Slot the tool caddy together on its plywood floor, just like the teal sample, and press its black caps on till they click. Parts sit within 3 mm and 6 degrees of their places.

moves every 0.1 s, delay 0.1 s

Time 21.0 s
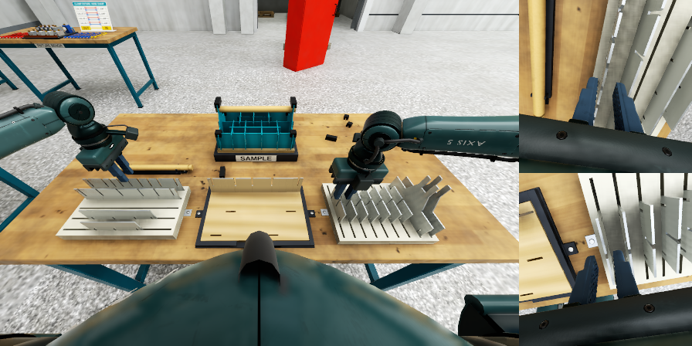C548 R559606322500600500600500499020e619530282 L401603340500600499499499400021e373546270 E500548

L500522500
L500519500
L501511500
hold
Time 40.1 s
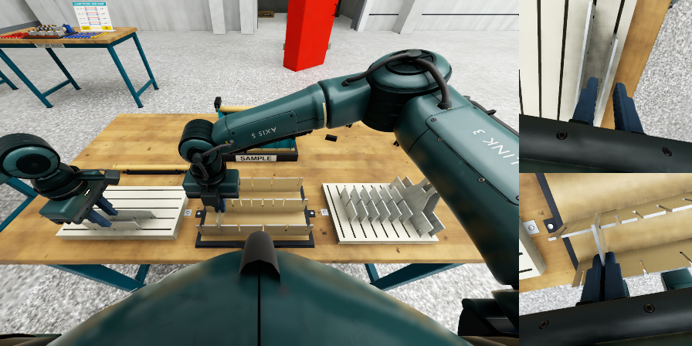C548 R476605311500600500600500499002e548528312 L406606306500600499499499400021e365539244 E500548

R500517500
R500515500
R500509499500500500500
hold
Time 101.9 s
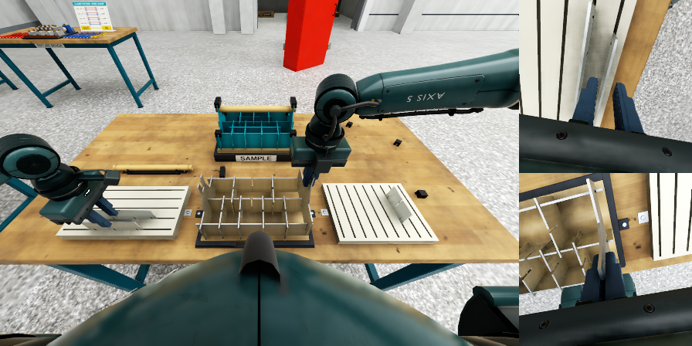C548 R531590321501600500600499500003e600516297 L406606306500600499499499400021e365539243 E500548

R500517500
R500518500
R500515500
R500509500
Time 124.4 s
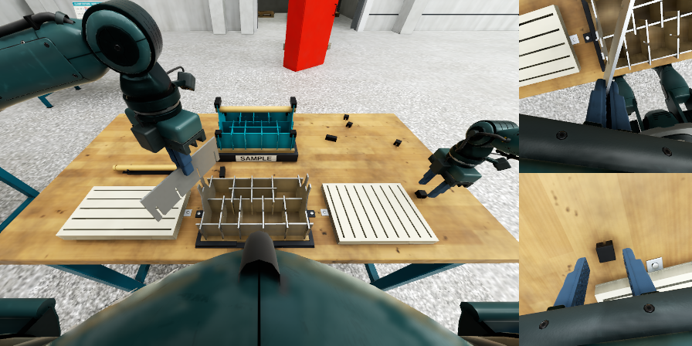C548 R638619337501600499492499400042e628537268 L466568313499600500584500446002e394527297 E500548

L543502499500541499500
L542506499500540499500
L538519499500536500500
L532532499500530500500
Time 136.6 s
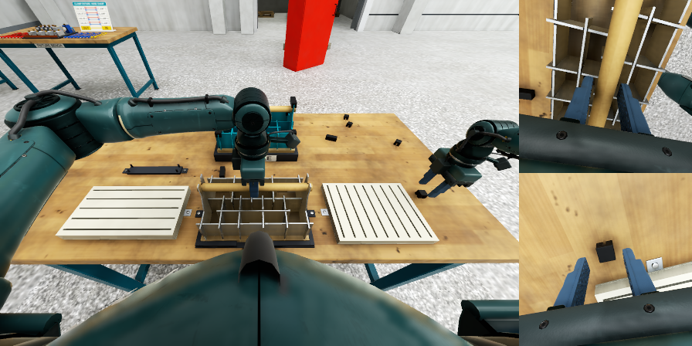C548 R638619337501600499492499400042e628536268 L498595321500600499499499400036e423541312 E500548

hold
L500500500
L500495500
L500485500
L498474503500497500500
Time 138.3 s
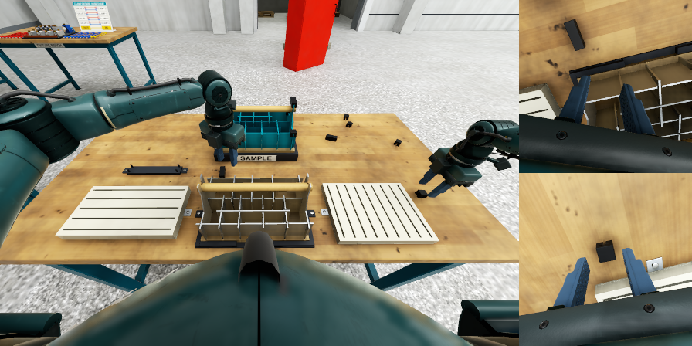C548 R638619337501600499492499400042e628536268 L476599351500600499591500459038e413541309 E500548

L481537525500472500500
L486533519501479500500
L492526511501488500500
L497516506501494500500
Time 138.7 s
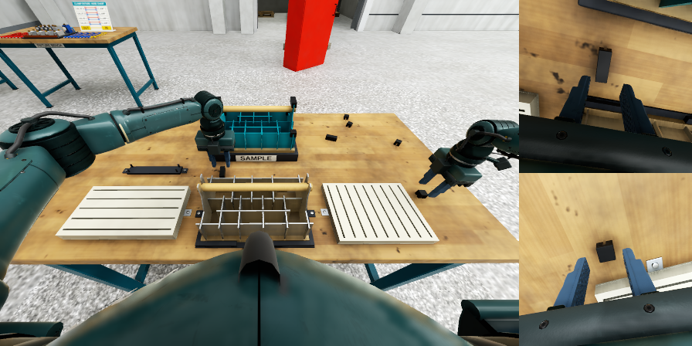C548 R638619337501600499492499400042e628536268 L468613361500600499600500497038e415549308 E500548

L499507502
hold
hold
hold
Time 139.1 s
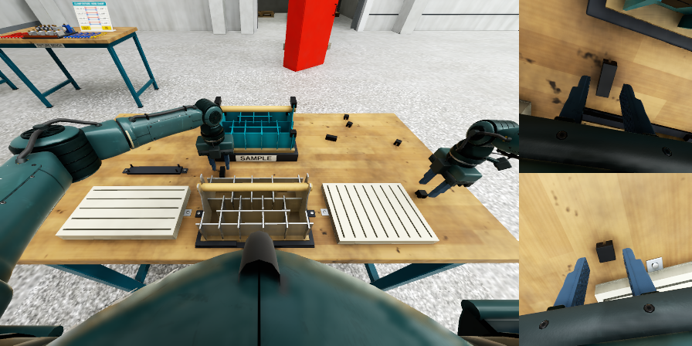C548 R638619337501600499492499400042e628536268 L467619363500600500600500506038e416552308 E500548

L501506500
L501513500
L500516500
L500514500
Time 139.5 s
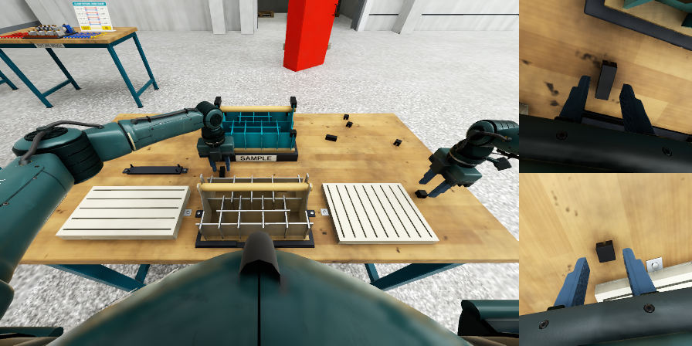C548 R638619337501600499492499400042e628536268 L467622363500600500600500506038e416553308 E500548

L500508500
hold
L500500500
L500500500500500500462
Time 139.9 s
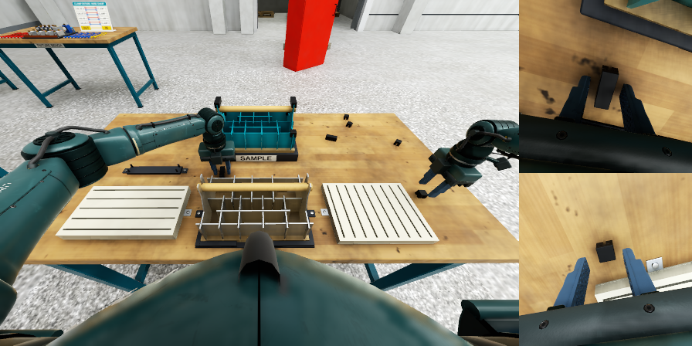C548 R638619337501600499492499400042e628536268 L467626363500600500600500505038e417555308 E500548

hold
hold
hold
hold
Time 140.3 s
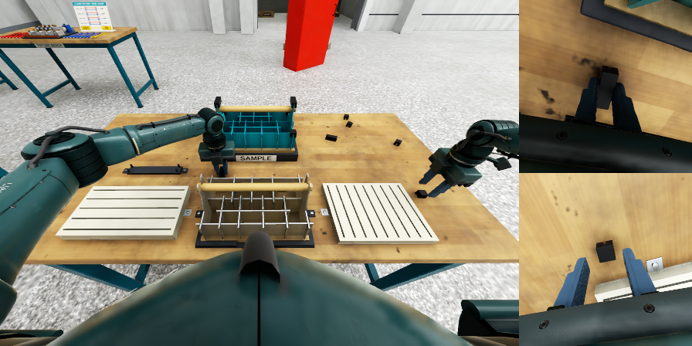C548 R638619337501600499492499400042e628536268 L467626363500600500600500506018e417555308 E500548

hold
L500499500
L500490500
L499480499e496486502
L495469494
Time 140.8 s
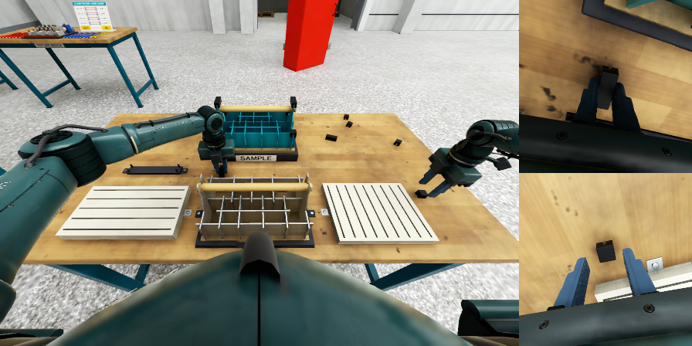C548 R638619337501600499492499400042e628536268 L467623363500600500600500505017e417554308 E500548

L490461488
L485459483
L481460479
L480460477
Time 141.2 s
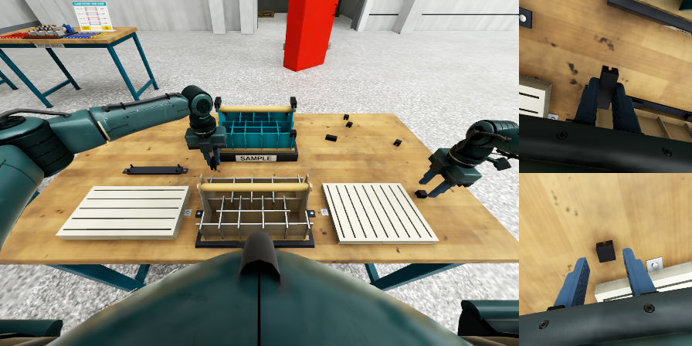C548 R638619337501600499492499400042e628536268 L462606357500600501600500506017e408546306 E500548

L480460477
L480460477e476481485
L480459477e479479484
L480459477
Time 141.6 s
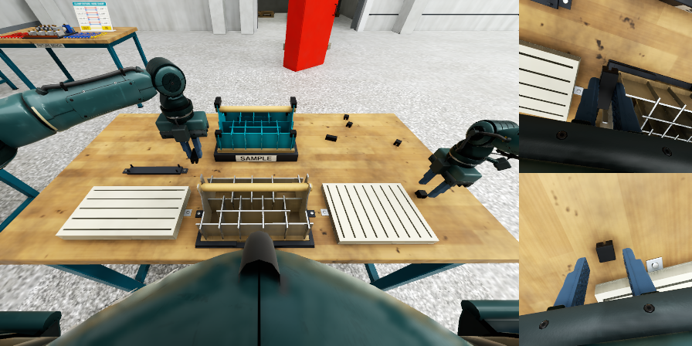C548 R638619337501600499492499400042e628536268 L453589348500600501600500506017e396539299 E500548

L480460477
L481461478
L483464480
L487472485
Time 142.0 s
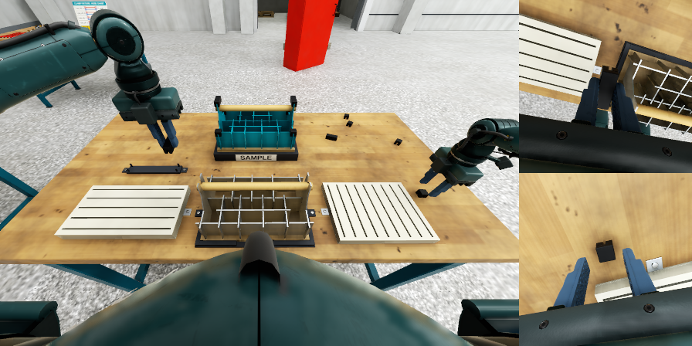C548 R638618337501600499492499400042e628536268 L444571338500600501600500506017e388531291 E500548

L491481490
L495491495
hold
L500500500
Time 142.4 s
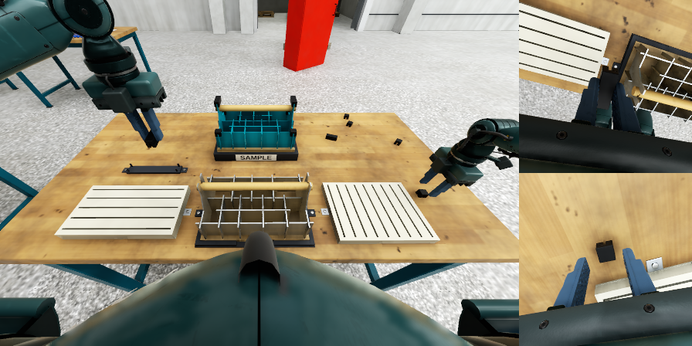C548 R638618337501600499492499400042e628536268 L441564334500600500600500506017e385528288 E500548

hold
R500501500
R500505500
R500510500
R500512500
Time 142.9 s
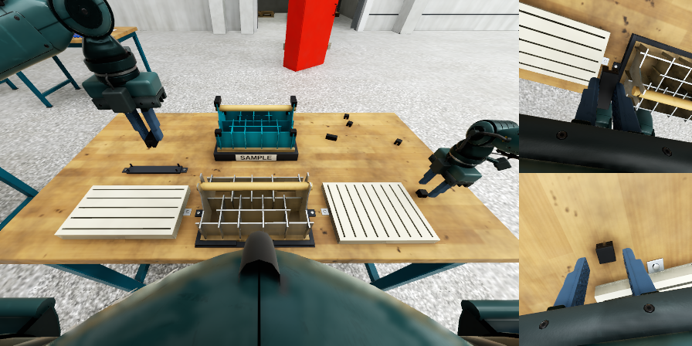C548 R638619337501600499492499400042e628536268 L441564334500600500600500506017e385528288 E500548

R500511500
R500507500
hold
hold
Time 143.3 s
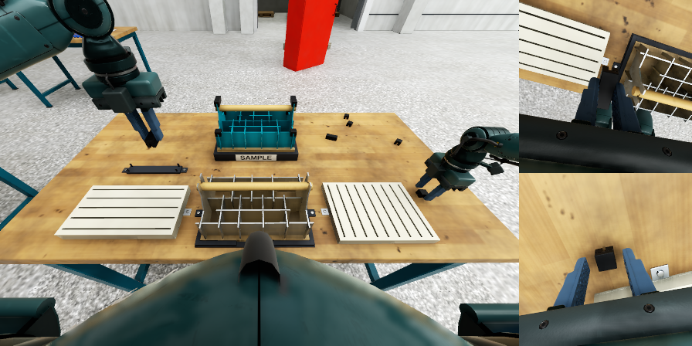C548 R638624337501600499492499400042e627538269 L441564334500600500600500506017e385528288 E500548

R500500500500500500460
R500500500500500500460
R500500500500500500460
hold
hold
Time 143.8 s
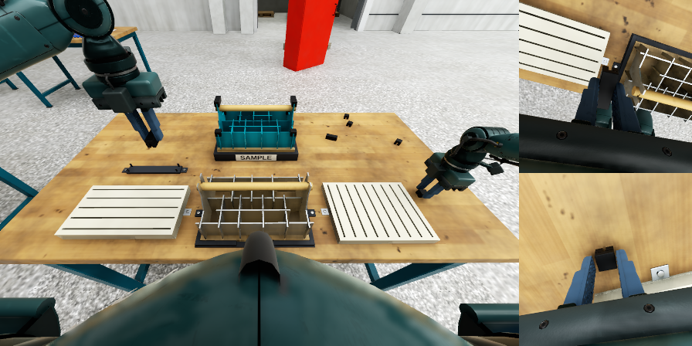C548 R638624337501600499492499400023e627538269 L441564334500600500600500506017e385528288 E500548

hold
R500498500
R500489500
R498480499
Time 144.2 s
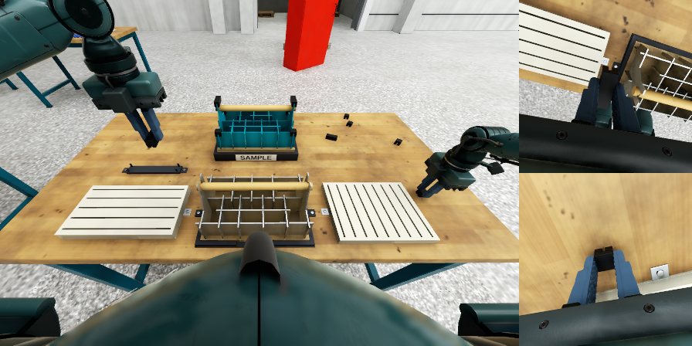C548 R638623336501600499492499400021e627538269 L441564334500600500600500506017e385528288 E500548

R486475495
R473476490e507490483
R461482486500499500500e506491484
R454489485500499500500
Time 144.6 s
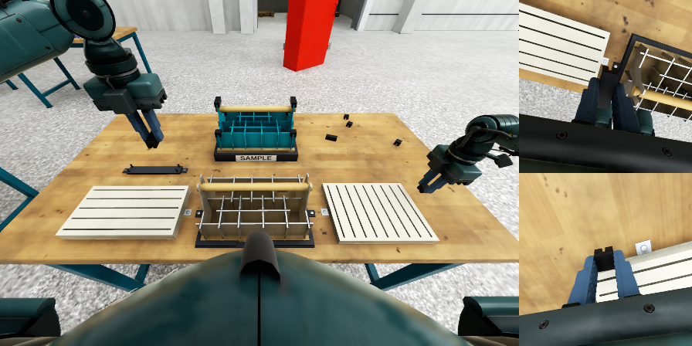C548 R630614334501600499492499400021e629536264 L441564334500600500600500506017e385529288 E500548

R452492483
R451492483500499500500
R451492483
R451492484499499501500
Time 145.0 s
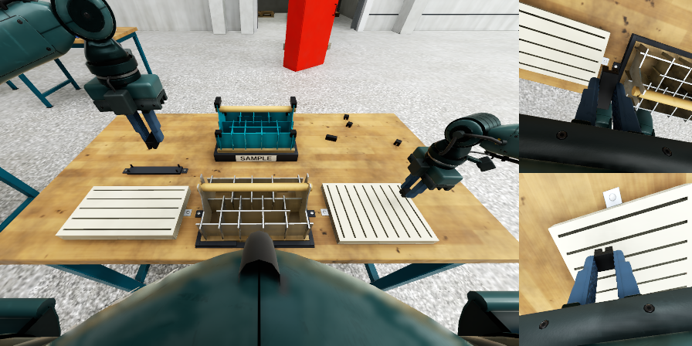C548 R608610327502600500494500400021e631534259 L441564334500600500600500506017e384528288 E500548

R451491484499498501500
R451492483e496492510
R452492484
R452492484500499501500
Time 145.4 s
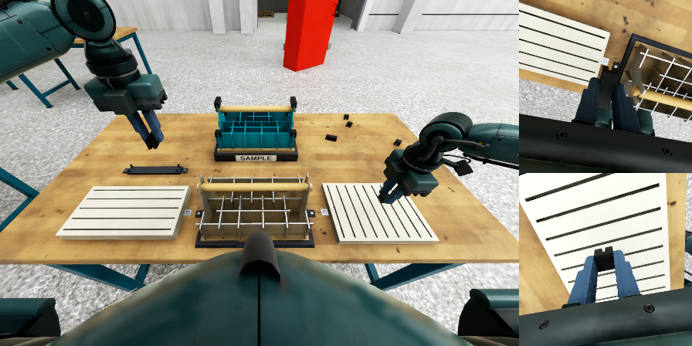C548 R587606320501600499496500400021e630532261 L441564334500600500600500506017e384528288 E500548

R451492483
R451491483500499500500
R451492483499499500500e484488529
R451492484499498501500e479487532
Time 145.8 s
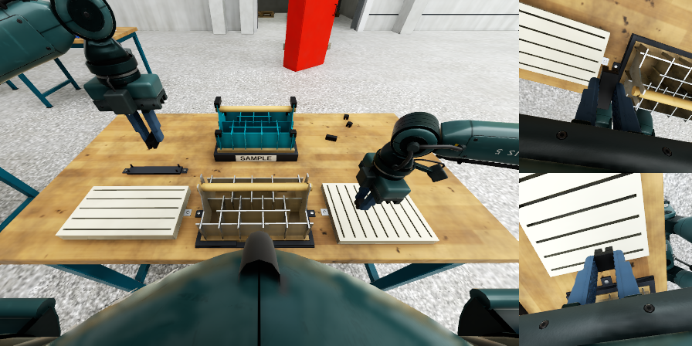C548 R565602313502600500497500400021e626529270 L441564334500600500600500506017e385528288 E500548

R451492484e476489533
R452492483500499500500e471488534
R453494484
R456497485500499501500
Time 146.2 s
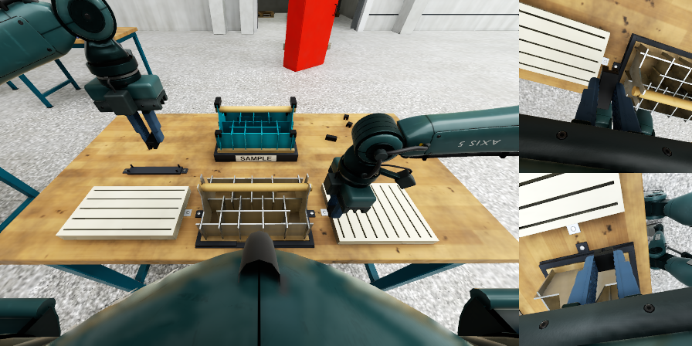C548 R544599306502600500499500400021e615523285 L441565334500600500600500506017e384528288 E500548

R468503489
R481507493
R491505497
hold
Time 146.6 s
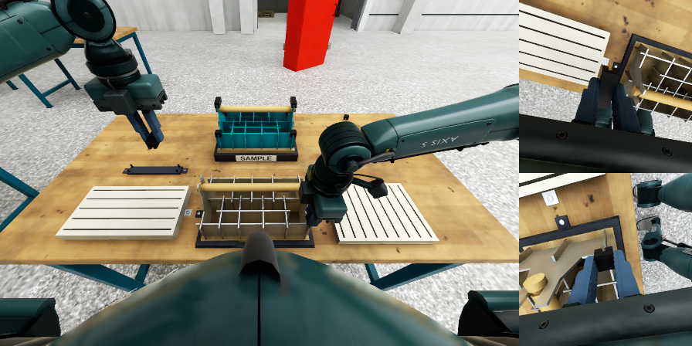C548 R532600302501600500500500400021e603522296 L441564334500600500600500506017e385528288 E500548

hold
hold
hold
R500504500
R501507500
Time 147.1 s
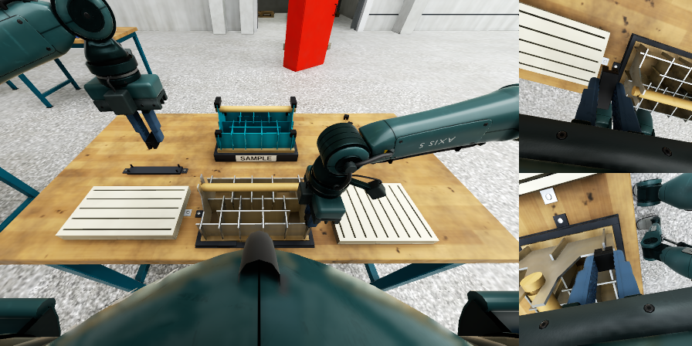C548 R531600302500600500500500400021e603523296 L441564334500600500600500506017e385528288 E500548

R501508500
R500507500
R499508500
R500510500
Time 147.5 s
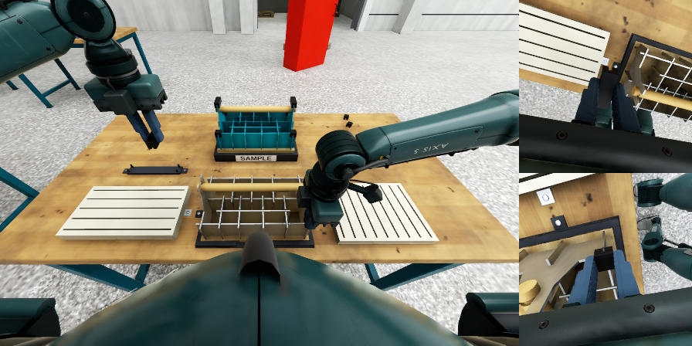C548 R531604302501600500500500400021e603524297 L441564334500600500600500506017e384528288 E500548

R501511500
R500510500
hold
hold
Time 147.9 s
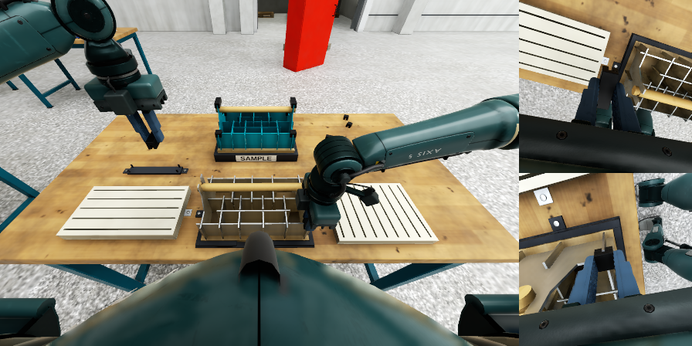C548 R531606303501600500500500400021e602526298 L441564334500600500600500506017e385529288 E500548

R501506500
R501503500
R501499500
R501496500e499494499
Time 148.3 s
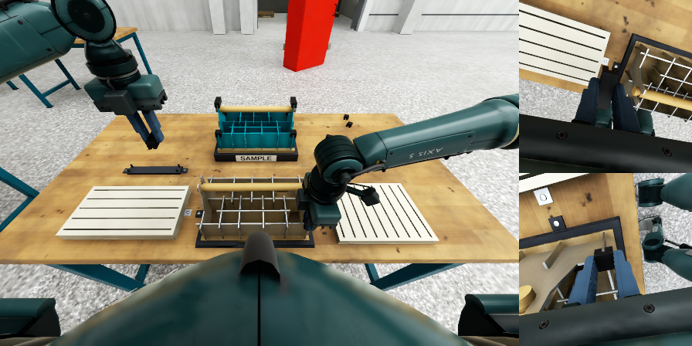C548 R531606302500600500500500400021e602526298 L441565334500600500600500506017e385529288 E500548

hold
hold
R500498500
hold
L500500500
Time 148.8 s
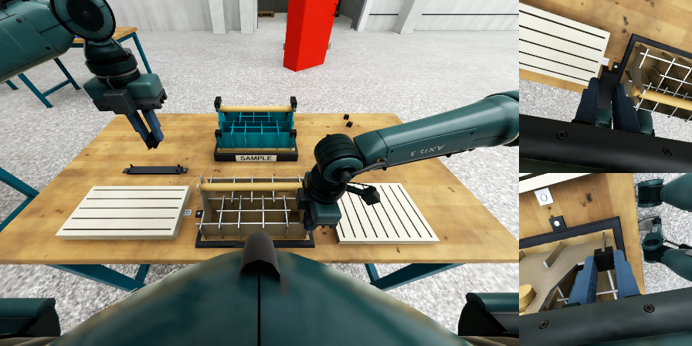C548 R531605302501600500500500400021e602524298 L441564334500600500600500506017e385528288 E500548

R501500500
R501503500500500500521
hold
hold
hold
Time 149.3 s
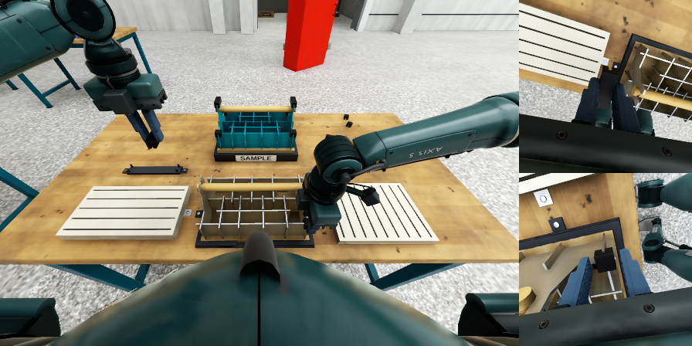C548 R532606302501600500500500400040e602525298 L441564334500600500600500506017e385528288 E500548

R499498500
R500490500
R500478500
R502465500
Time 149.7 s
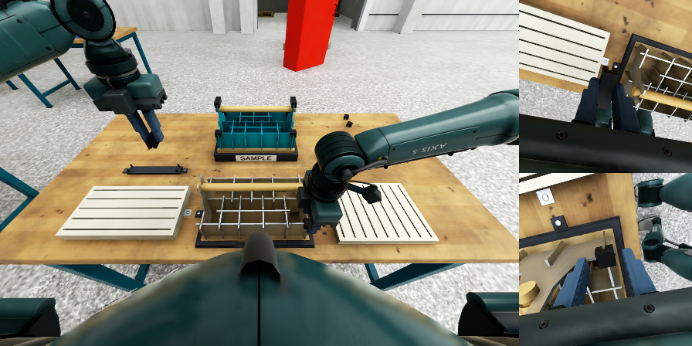C548 R531602302501600500500500400042e602524297 L441564334500600500600500506017e385528288 E500548

R505455501
R513452503
R522455505e521483474
R532461507e526490469
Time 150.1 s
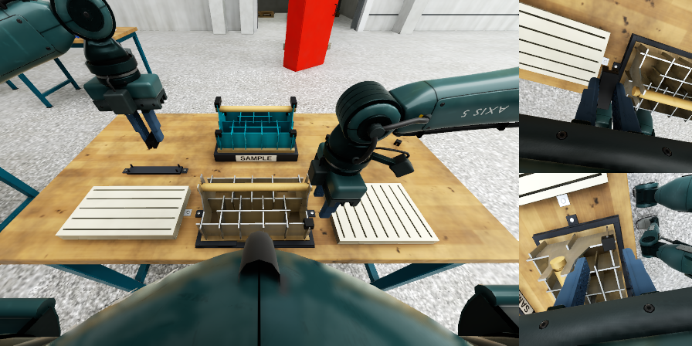C548 R536583303501600500500500400042e607516291 L441564334500600500600500506017e385528288 E500548

R540467508e529499466
R543473509e527505466
R541476509e522507470
R532482507e515506478
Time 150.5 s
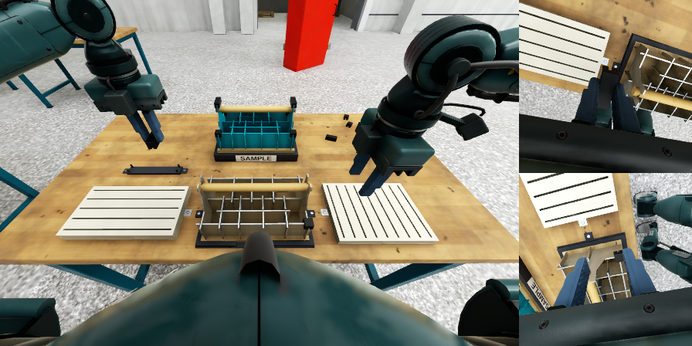C548 R552569307500600500499500400042e619515276 L441564334500600500600500506017e384528288 E500548

R521488505
R511494503
hold
hold
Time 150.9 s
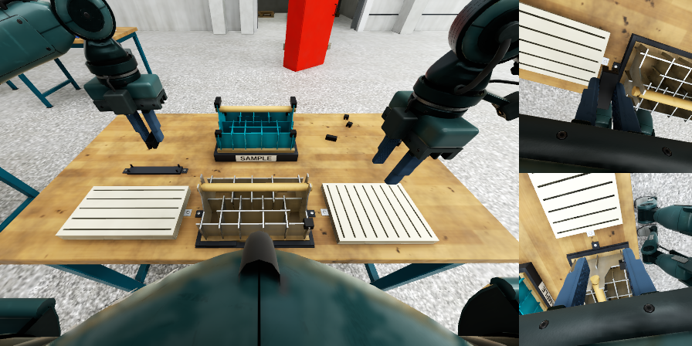C548 R560565308500600499499499400042e624517269 L441564334500600500600500506017e384528288 E500548

hold
B500499502
B499495507
B498491515
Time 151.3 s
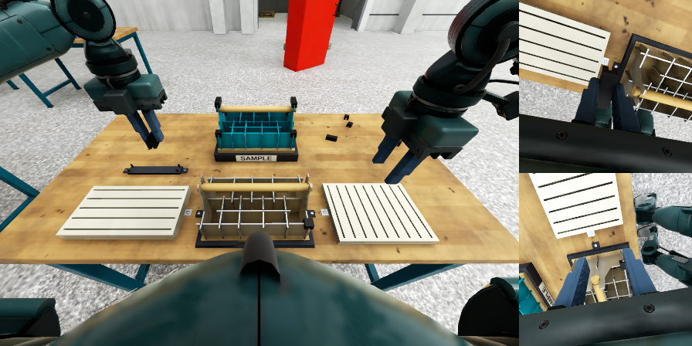C548 R560565308501600499499499400042e624517269 L441564334500600500600500506017e385528288 E500548

B498486523
B498481530
B497477537
B496473543
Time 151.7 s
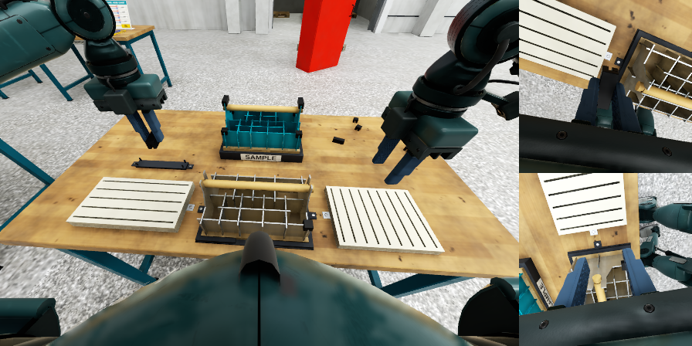C548 R560565308501600499499499400042e623517268 L441564334500600500600500506017e384528289 E500548

B496470549
B496467553
B496465556
B496464558
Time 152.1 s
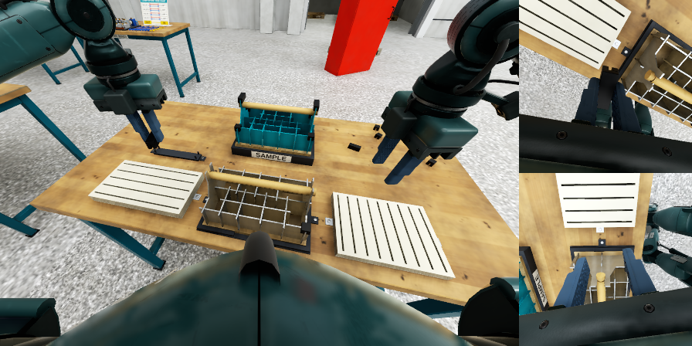C548 R560565308501600499499499400042e623517267 L441564334500600500600500506017e384528290 E500548

B496463560
B496463561
B496463560
B496465557
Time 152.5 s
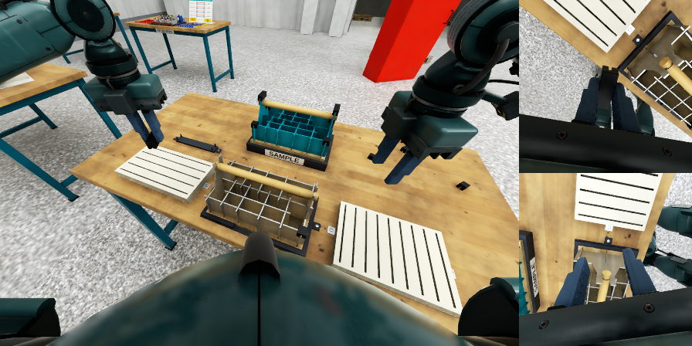C548 R560565308501600499499499400042e623517267 L441564334500600500600500506017e384528291 E500548

B496467554
B496469551
B497471546
B497475540
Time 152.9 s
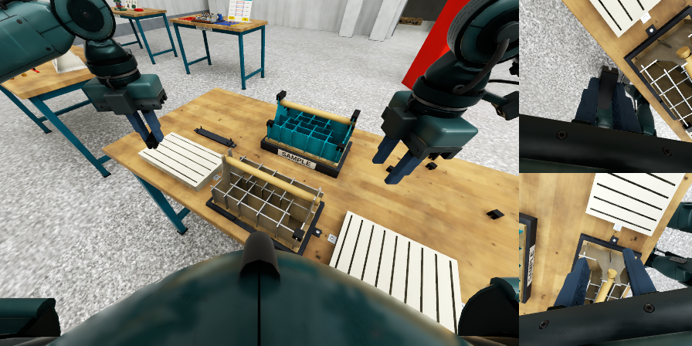C548 R560565308501600499499499400042e623517267 L441564334500600500600500506017e384528290 E500548

B497480533
B498484527
B498488519
B499493511
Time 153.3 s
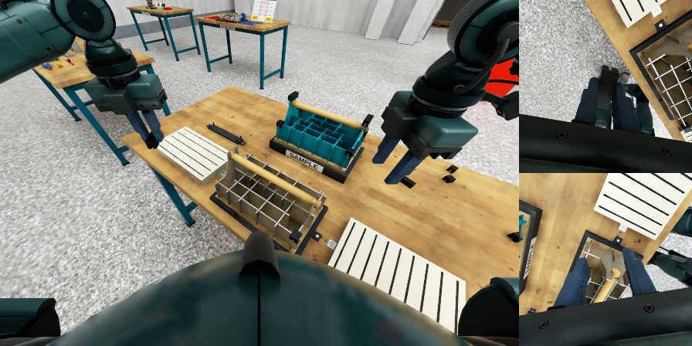C548 R560565308501600499499499400042e623517269 L441564334500600500600500506017e384528289 E500548

hold
hold
hold
hold
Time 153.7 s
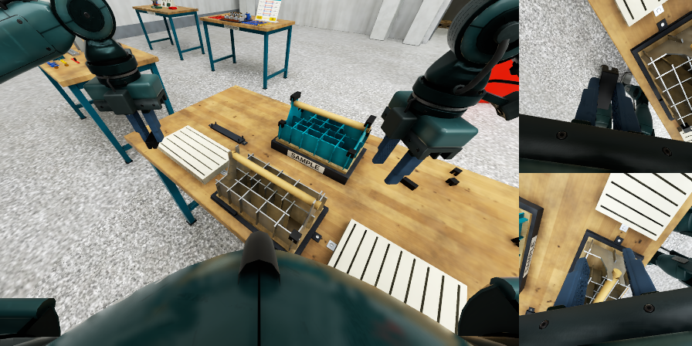C548 R560565308501600499499499400042e624517269 L441564334500600500600500506017e385528288 E500548

hold
E488500
E463500
E432500
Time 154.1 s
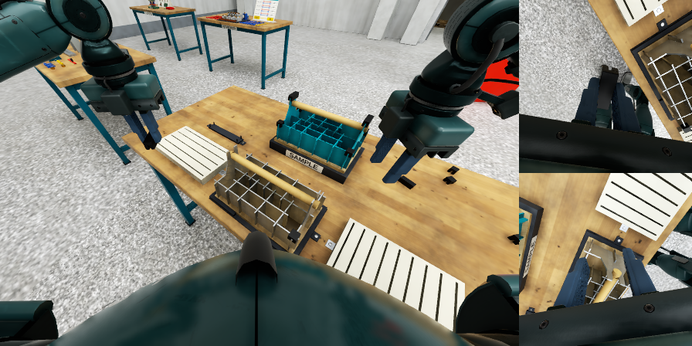C548 R560565309501600499500499400042e623517270 L440564334500600500600500507017e384528286 E499548

E412500
E413500
E435500
hold
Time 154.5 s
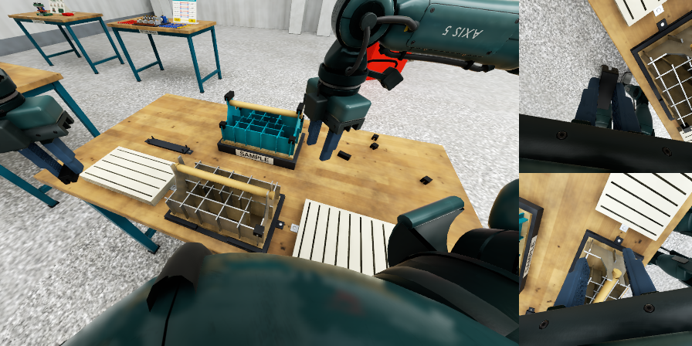C548 R528565325501600500536499407042e601517312 L407564306500600500591500542017e372528242 E479548

hold
hold
hold
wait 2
R501501501 L501500501
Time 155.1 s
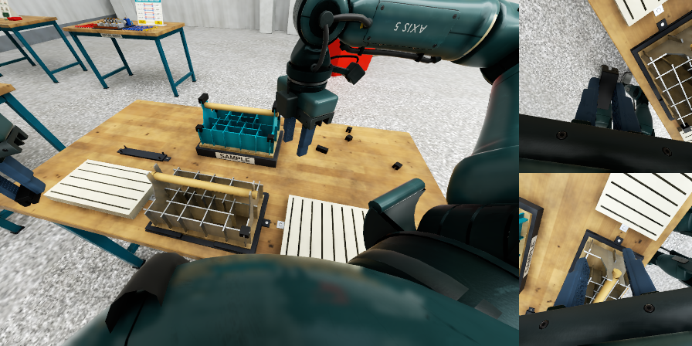C548 R520565327501600500544499410042e594517320 L401564298500600500587500549017e371528231 E474548

R509504503 L504502505500503500500
R519508507500499500500 L509505511500507500500
R530514512 L516508518500512500500
R539518515500499500500 L521510524500515500500
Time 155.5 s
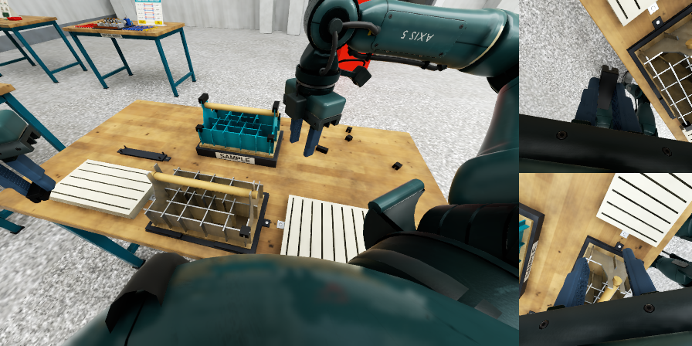C548 R526567330501600500544500410042e598520318 L404566301500600500590500543017e372529234 E474548

R544520517500499500500 L523511527500517500500
R545520517500498500500 L524512528500518500500
R544520517 L524512528501518500500
R544520517500499499500 L523512527501517500500
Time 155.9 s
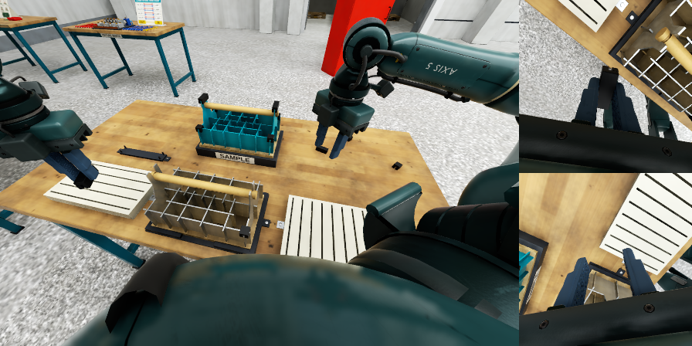C548 R545576336500600499546499411042e611531307 L414571313500600499598500518017e377530247 E474548

R545520518500498499500 L523512527501517500500e517501527
R545520518 L523512528500517500500
R545520517501499500500 L523511527500517501500
R544521517501498500500e508515479 L521511524501516501500
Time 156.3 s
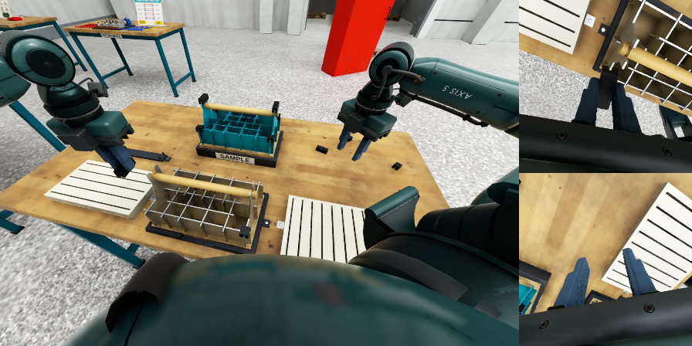C548 R562584343501600499548499412042e618539295 L423576323500600499600500495017e385532259 E474548

R544520517e506513484 L515511518501511500500
R544519518500499499500e504509488 L509512511500507500500
R545520518500499499500 L504507505
R544520518501498500500 L501502501
